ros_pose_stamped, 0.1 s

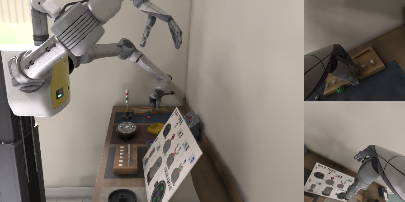R 557 -153 1358, 0 0 -100, 100 0 0, 104, tips 9 -10 133, 25 112 135, 7 113 135, -11 113 131. L 520 646 824, -4 11 -99, 39 -91 -12, 0, tips 18 -39 122, 19 -61 124, 7 -47 76, -11 -43 68. Base. Camera 585 -1156 1468, -5 95 -31, 100 6 2
right_pose: {position: {x: 0.5569, y: -0.1527, z: 1.3580}, orientation: {x: 0.707, y: 0.707, z: -0.001, w: 0.000}}
right_gripper: {position: 0.1037}
right_thumb: {thumb_x: 0.0088, thumb_y: -0.0100, thumb_z: 0.1331}
right_index: {index_x: 0.0249, index_y: 0.1123, index_z: 0.1349}
right_middle: {middle_x: 0.0065, middle_y: 0.1127, middle_z: 0.1353}
right_ring: {ring_x: -0.0114, ring_y: 0.1131, ring_z: 0.1313}
left_pose: {position: {x: 0.5196, y: 0.6463, z: 0.8237}, orientation: {x: -0.978, y: -0.199, z: 0.008, w: 0.060}}
left_gripper: {position: 0.0000}
left_thumb: {thumb_x: 0.0178, thumb_y: -0.0393, thumb_z: 0.1221}
left_index: {index_x: 0.0189, index_y: -0.0615, index_z: 0.1238}
left_middle: {middle_x: 0.0071, middle_y: -0.0472, middle_z: 0.0765}
left_ring: {ring_x: -0.0111, ring_y: -0.0435, ring_z: 0.0684}
base: {forward: 0.0000, left: 0.0000, turn_left: 0.000}

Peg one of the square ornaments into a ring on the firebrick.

right_pose: {position: {x: 0.5570, y: -0.1525, z: 1.3580}, orientation: {x: 0.707, y: 0.707, z: -0.001, w: 0.001}}
right_thumb: {thumb_x: 0.0088, thumb_y: -0.0099, thumb_z: 0.1331}
left_pose: {position: {x: 0.5194, y: 0.6465, z: 0.8247}, orientation: {x: -0.978, y: -0.199, z: 0.008, w: 0.060}}
left_thumb: {thumb_x: 0.0178, thumb_y: -0.0404, thumb_z: 0.1223}
left_index: {index_x: 0.0188, index_y: -0.0596, index_z: 0.1232}
left_middle: {middle_x: 0.0070, middle_y: -0.0471, middle_z: 0.0764}
left_ring: {ring_x: -0.0111, ring_y: -0.0435, ring_z: 0.0683}
base: {forward: 0.0002, left: 0.0000, turn_left: 0.000}
